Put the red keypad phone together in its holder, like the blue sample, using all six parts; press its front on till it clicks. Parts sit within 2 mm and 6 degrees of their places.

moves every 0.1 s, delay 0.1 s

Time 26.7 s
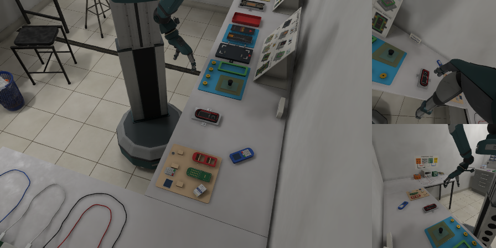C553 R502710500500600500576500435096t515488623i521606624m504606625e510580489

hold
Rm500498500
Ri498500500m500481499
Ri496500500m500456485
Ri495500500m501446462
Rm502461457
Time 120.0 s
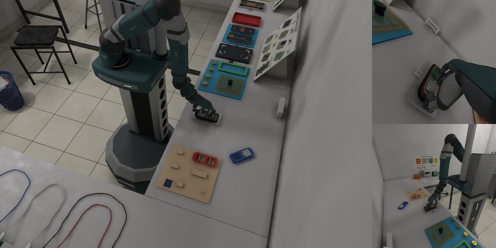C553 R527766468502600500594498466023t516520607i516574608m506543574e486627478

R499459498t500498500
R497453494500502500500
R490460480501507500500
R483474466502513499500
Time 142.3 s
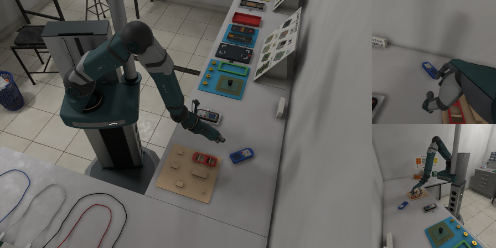C553 R536751420531590532576497436024t517519607i517574608m506543574e466624426

R495499444503516496500
R495499443503515496500
R496499443503515496500
R496499444502515496500
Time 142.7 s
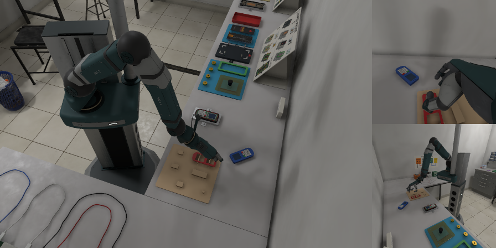C553 R536750398542586529560497420024t517519607i517574608m506543574e465625415

R495500444502514496500
R494499444502514496500
R494499444502514496500
R495499446502513495500
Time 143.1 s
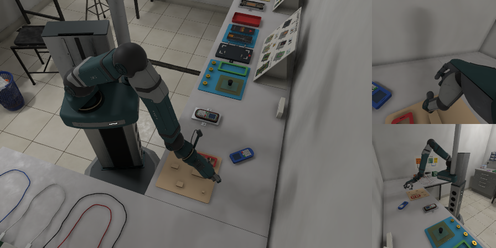C553 R535750375552582523543498410024t517519607i517574608m506543574e463628405

R495499449502512495500
R496499456502510496500
R496500466501508497500
R497500480
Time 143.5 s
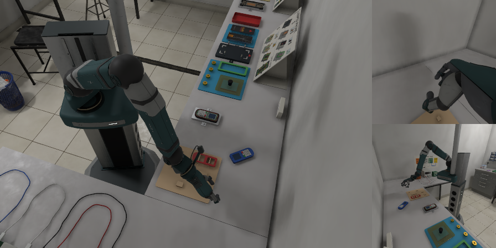C553 R534750356560578516528499404024t517519607i517574608m506543574e461631397

hold
hold
R499500499
hold
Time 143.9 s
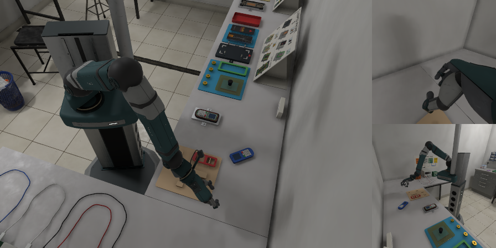C553 R534750353561578515526498403024t517519607i517574608m506543574e460632395

hold
B498500497
B491500486
B480501471
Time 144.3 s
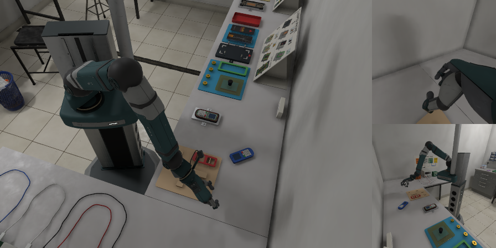C553 R533750353561578515526498403024t517519607i517574608m506543574e460632395

R499499501 B469501454
R498498500 B461502441
R499499500500501500500 B454503431
R499500499 B449504424
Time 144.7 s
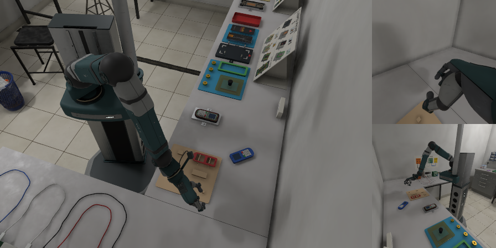C553 R518749349562578506512498401024t517519607i517574608m506543574e453632400

B447504422
B448504423
R500500499500500500500 B450504427
B454503435
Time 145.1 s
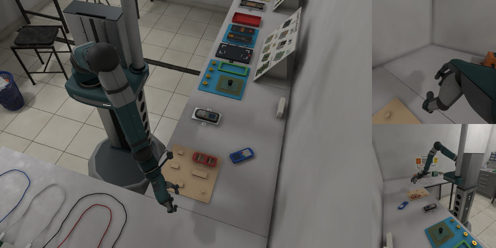C553 R494749347562578492490498401024t517519607i517574608m506543574e441632411

R500500500 B461502446
B471502458
R500501500 B481501472
B491501489
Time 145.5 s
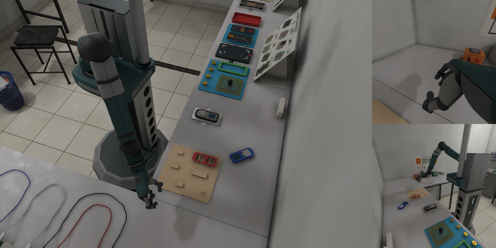C553 R478749349560578483475498403024t517519607i517574608m506543574e434632421

R502500500 B493501500
R501500500 B488501504
B477501505
B467500508
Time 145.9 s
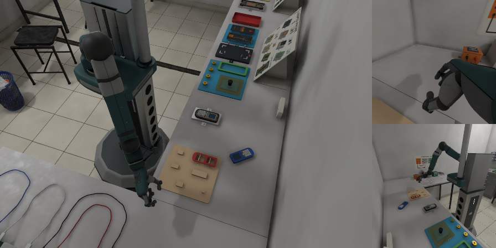C553 R479750354561578483475499403024t517519607i517574608m506543574e436632427

B457500511
B449500511
B442500511
B436500513
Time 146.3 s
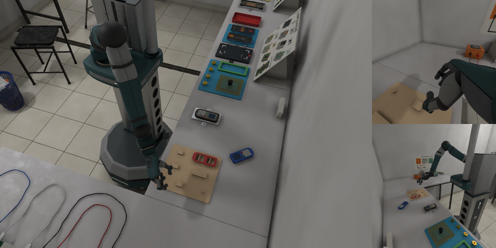C553 R490750371561578484477499403024t517519607i517574608m506543574e443632440

B431499514
B428499515
B427499515
B427499514
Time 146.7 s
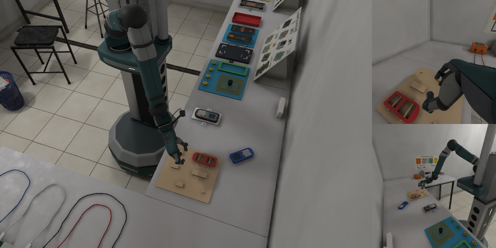C553 R506750400561578487481498402024t517519607i517574608m506543574e457632466

B428499514
B430499513
B434499512
B441499511
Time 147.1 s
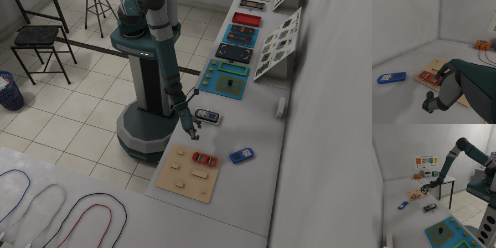C553 R522749430562578489484498401024t517519607i517574608m506543574e470632495

B447499509
B455500507
B464500506
B474500505
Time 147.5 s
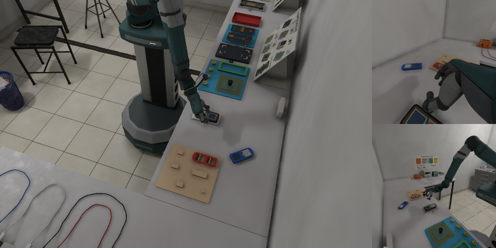C553 R532749452562578490487498401024t517519607i517574608m506543574e480632516

B483500504
hold
hold
hold
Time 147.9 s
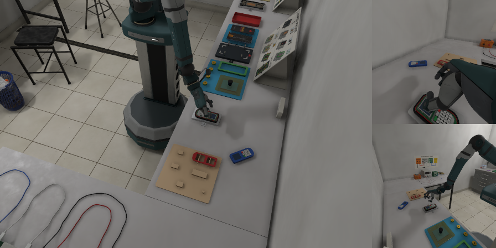C553 R536749458562578491488498401024t517519607i517574608m506543574e483632524

hold
hold
hold
R499500498i499501499 B500500500
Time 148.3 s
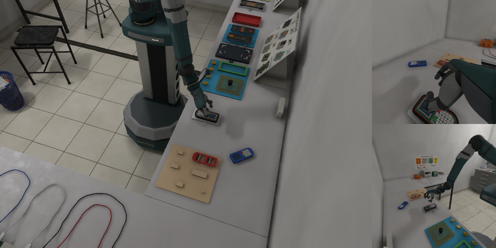C553 R535749458562578491488498401024t517519607i517574608m506543574e483632524

R495500489500502500500t499496501i499505500
R491500478500504500500t499496500
R486501465500506500500
R482501456500507500500t500499500
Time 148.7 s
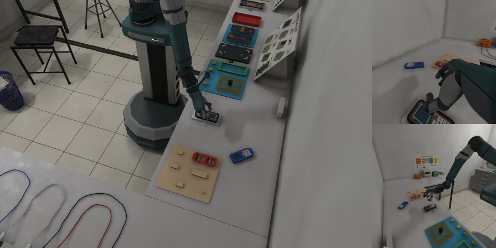C553 R533750452562578489484499401030t516516607i516578608m506543574e482633523

R479500452500507500500
R478500451500507500500
R478500451500507500500
R478500451499507500500
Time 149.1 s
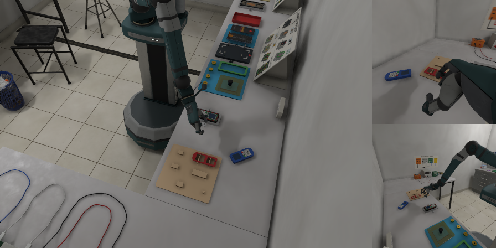C553 R526750432561578484475499403030t516515607i516579608m506543574e478639517

R478500451499506500500
R479501454500506500500
R481501461500505500500
R485500471499504500500
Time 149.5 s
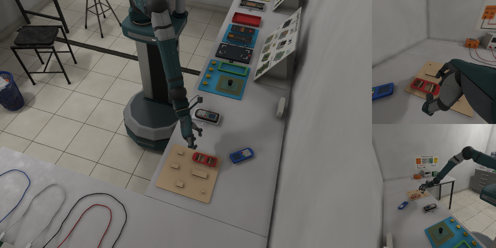C553 R518750413559578479467499406030t516515607i516579608m506543574e473647510

R491499484
R496499494
R498500499
hold
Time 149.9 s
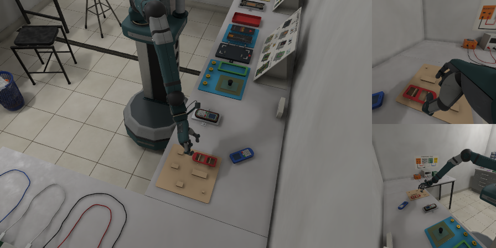C553 R515750407559578477465499406030t516515607i516579608m506543574e471652508

hold
hold
R510509496500499499500
R519518492
R524524490499498498500
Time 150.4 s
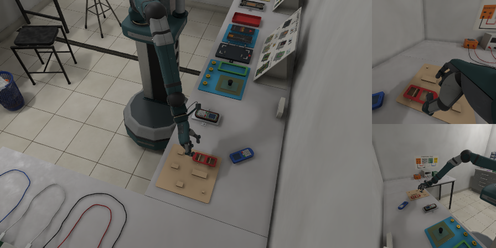C553 R518753406559577477465499406030t516515607i516579608m506543574e472653507

R523524490
R517522493499499498500
R510520496
R504516498
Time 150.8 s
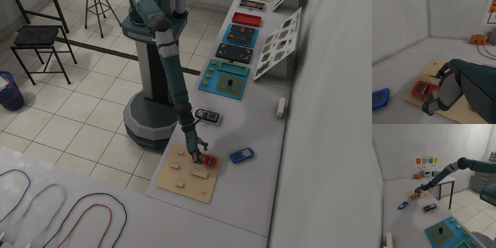C553 R526762403561576478467499406030t516515607i516579608m506543574e476667505

R501512500
R500509500
R500507500
R500505500
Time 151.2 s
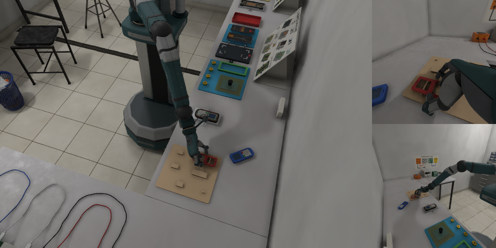C553 R527767402562575478467499406030t516515607i516579608m506543574e477673505

hold
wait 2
Rt500504499i500495500
hold
hold
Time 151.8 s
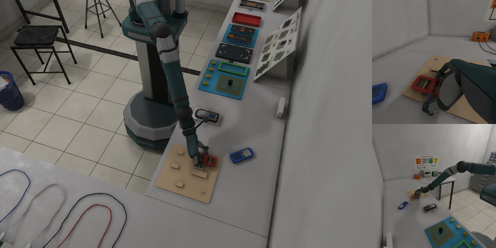C553 R527768402562575478467499406029t516516607i516578608m506543574e477674505

Ri500499499
Rt500503499i500497498m500500499
Rm500500497
R500497500
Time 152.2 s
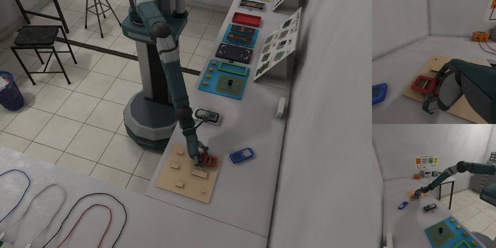C553 R527768402562575478467499406026t516518607i516576608m506543574e477674505

R500493500m500500497
R500487500m500500497
R500483501m500500497
R498477503
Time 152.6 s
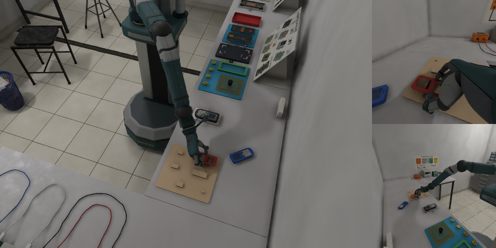C553 R527765402562575478467499406026t516518607i516576607m506543570e476671505

R494471506m500500498
R485472515500501500500
R475480528500502500500
R467488537501502501500
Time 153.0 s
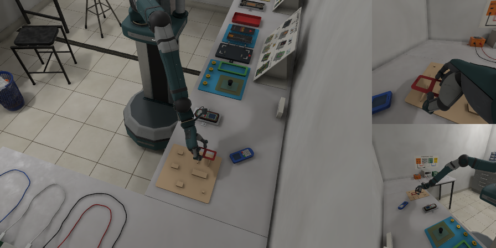C553 R524755405562575477467498406026t516518607i516576607m506543567e475659507

R465492540501503501500
R468495536
R474498530500502500500
R482499520
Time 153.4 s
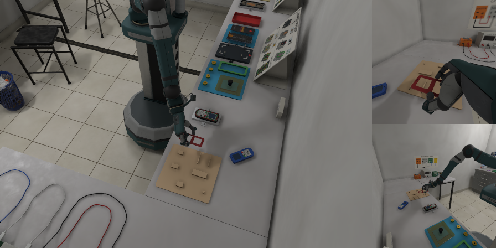C553 R510751420560576475463498407026t516518607i516576607m506543567e470643511

R492500510501501500500
hold
hold
R500500500
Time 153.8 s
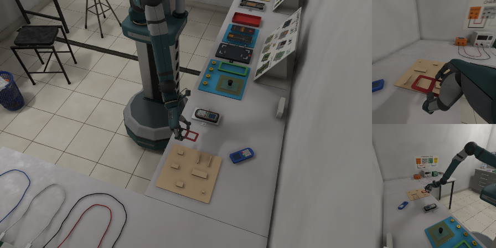C553 R506750425560576474461499408026t516518607i516576607m506543567e468640512

B497500500
B486500500
B471500500
B457500500
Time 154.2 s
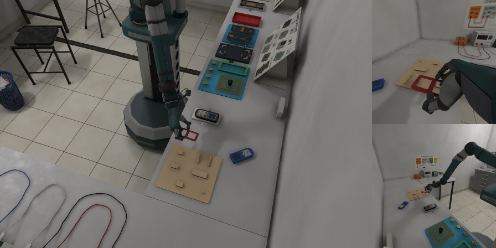C553 R506751426560576474461499408026t516518607i516576607m506543567e469639514

B447500501
B440500500
B437500500
B439500500
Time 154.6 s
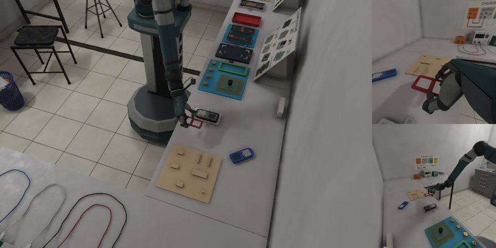C553 R512751446560576474461499408026t516518607i516576607m506543567e475639533

B446500500
B456500500
B469500500
B485500500
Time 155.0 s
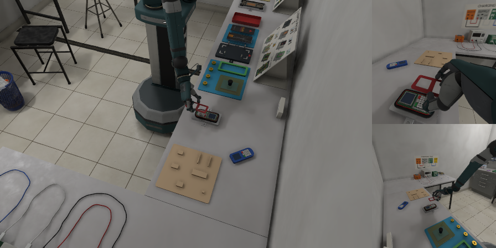C553 R519750468560576474461499408026t516518607i516576607m506543567e482640555

hold
hold
hold
hold
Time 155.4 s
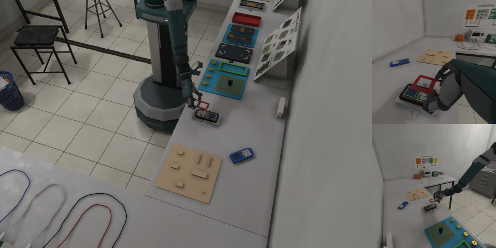C553 R520751471560576474461499408026t516518607i516576607m506543567e483640558

hold
hold
R512507495500498500500
R523514490500496500500
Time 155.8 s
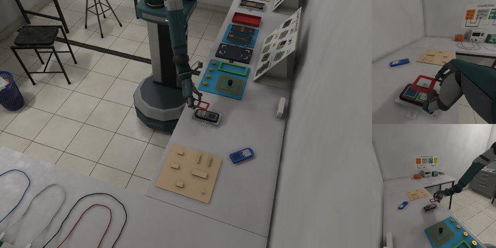C553 R520751471560576474461499408026t516518607i516576607m506543567e484641558

R527520488500496501500
R523520490500497500500
R516519494500498500500
R509517496
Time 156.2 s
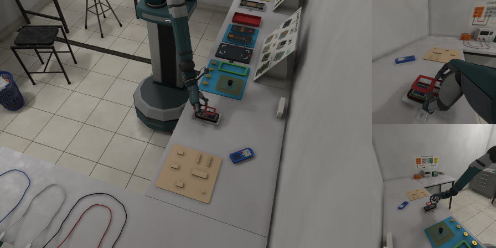C553 R531758467561576477466499406026t516518607i516576607m506543567e488651555

R503514498
R500510499499500500500
R499506500
hold
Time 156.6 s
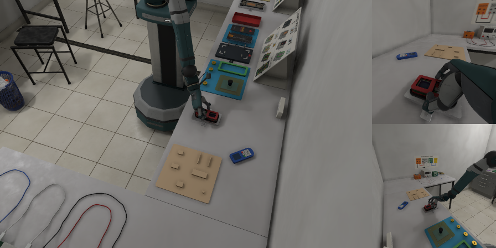C553 R532764466561576478467499406026t516518607i516576607m506543567e489654554

hold
hold
R500500501
R501501502501500500500
hold
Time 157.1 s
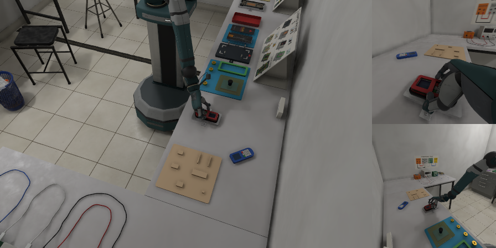C553 R532764466561576478467498406026t516518607i516576607m506543567e489655554

R500501500
hold
R500502500
hold
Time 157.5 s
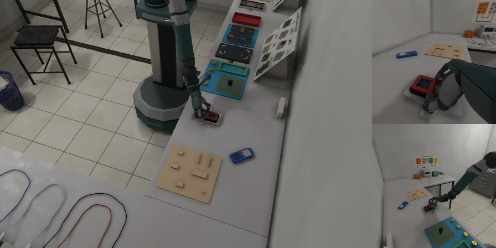C553 R532765466561576478467499406026t516518607i516576607m506543567e489655554

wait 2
Rt500501500i500498500
Rt499500500i500499500
Rt499498501i500502500
Rt500497501i500503501
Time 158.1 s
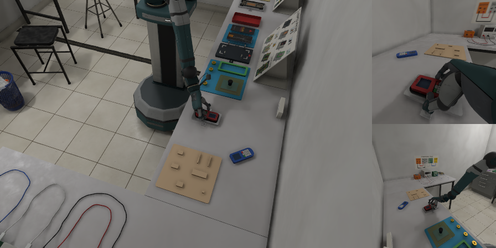C553 R532765466561576478467499406026t516518607i516576608m506543567e489656553

hold
Rm500500503
Rm500500505
Rm500500505
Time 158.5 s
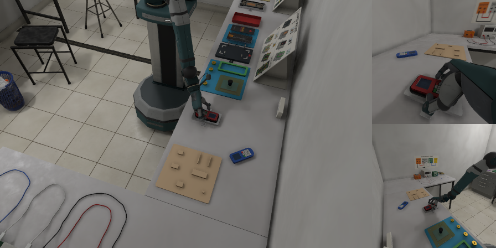C553 R532765466561576478467499406030t516515608i516579609m506543568e489656553

Rm500500504
hold
hold
R499488500500499501500
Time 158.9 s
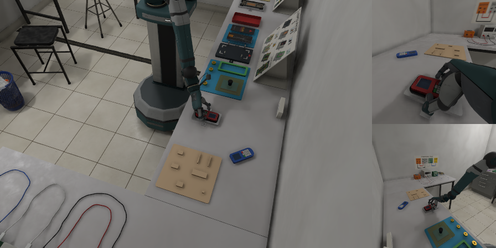C553 R532765466561576478467499406030t516515608i516579609m506543574e489656553

R499477500500498503500
R500476500500495507500
R501484500500492511500
R501490499500490513500
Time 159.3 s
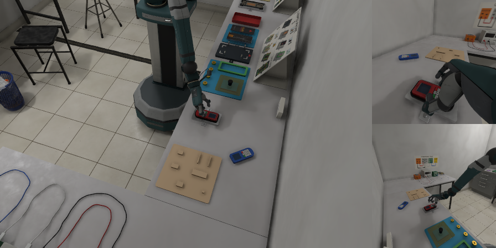C553 R532758467555582482474496404031t516515608i516579609m506543574e488649556

R501493499500489513500
R501494500500489513500
R501495499500489513500
R501495499500488513500
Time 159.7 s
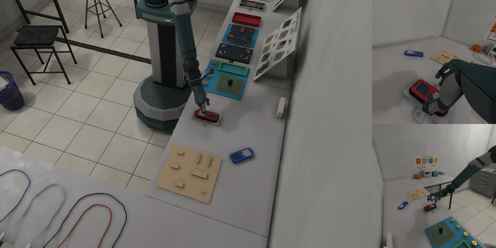C553 R532755467543590488488493401031t516515608i516579609m506543574e488647556

R501496500501488513500
R501495500501488512500
R501496500501488512500
R501496499500488512500
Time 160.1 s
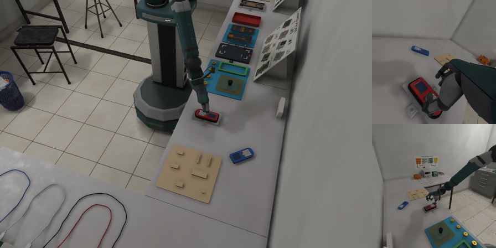C553 R532754467527596495506493400031t516515608i516579609m506543574e489646557

R501496500500488512500
R501495500500487511500
R501496500501487511500
R501496499501487511500
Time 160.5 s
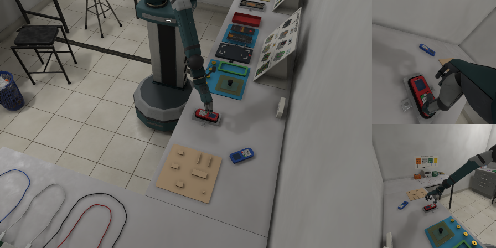C553 R531752467512599498525495403031t516515608i516579609m506543574e489646557

R500497500501488510500
R500497500500492506500
hold
hold
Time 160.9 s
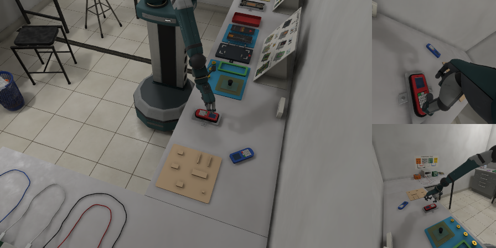C553 R531751467500600500538500408031t516515608i516579609m506543574e490646557

hold
Rt504502501i499503501m500500501
Rt527516504i500519506m499503518
Rt547536497i502540504m497528545
Rt547555482i506553490m497579543
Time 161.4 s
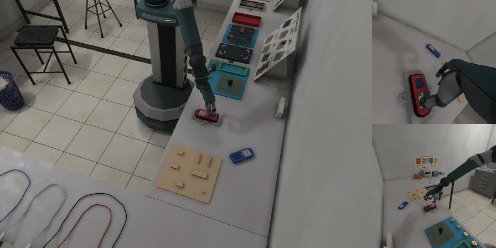C553 R531751466500600499538499407029t534524612i515592614m506544587e490646557

Rt523563468i509537487m499598512
Rt497554466i509519488m501578480
Rt486533479i506509492
Rt492512491i501502499m501510491
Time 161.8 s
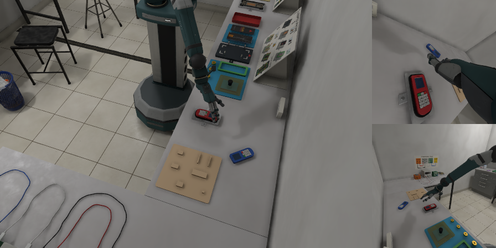C553 R531751466500600499538499407033t569595577i525639601m504647608e490646557

Rt495495506i494479517m500480514
Rt491478514i490446529m499431520
Rt481465513i493421522m501402488
Rt469457502i498430506m502422458
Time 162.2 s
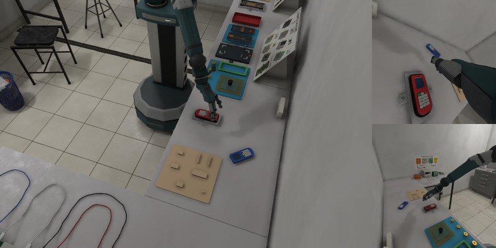C553 R531751466500600500538499407000t555587586i518604624m503601625e490646557

Rt470464494i500460497m504465458
Rt481478494m501492479
Rt491493496i500496499m500498493
Rt497498497m500500494
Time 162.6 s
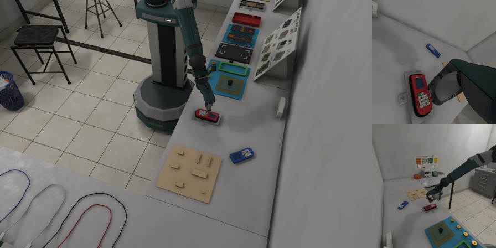C553 R531751466500600499538499407000t523545583i517549625m506543578e490646557

R500505501501500500500t499499498m500500496
R501514503t499499499
R502520504501499501500t499499498
R501519502t498500499
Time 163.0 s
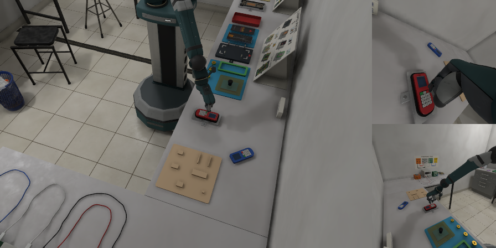C553 R532756467500600501538501408000t522544581i517548625m506544574e490649556

R500515501t499500499
R500510500
R500508500
R500507500
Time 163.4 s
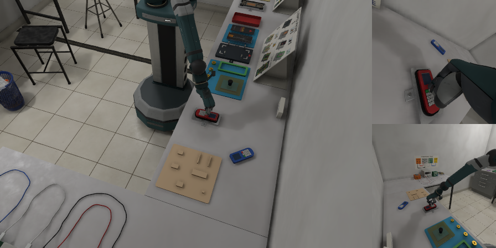C553 R532761468499600501539501408000t521544580i517548625m506544574e491652555

R500507500
R499509501500500500500
R499512502i500502501
R499514502
